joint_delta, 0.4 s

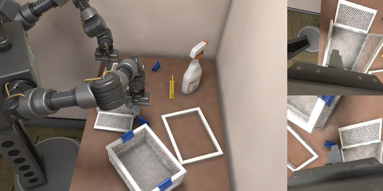R joints 119 32 -125 103 -71 19 -85, 521 -299 115, -4 -8 -100, -88 48 -1, 0. L joints 121 -5 -111 96 -67 27 71, 474 -10 158, 3 5 -100, 87 -49 0, 0. Torso joints 739. Base. Camera 251 -1039 1166, 24 60 -76, 93 -37 1

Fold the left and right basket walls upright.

R484553476663506416602500 L486522405375496522334500 B500500500
